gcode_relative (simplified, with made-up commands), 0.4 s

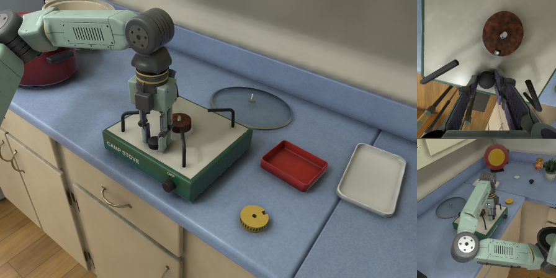R 599 -114 90, 0 0 -100, 34 -94 0, 34. Base. Camera 197 -583 575, 62 49 -62, 65 -76 6

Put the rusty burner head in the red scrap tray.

G91 G1 X3.2 Y1.0 Z36.7 A0.6 B-4.0 C-3.6 S56.7
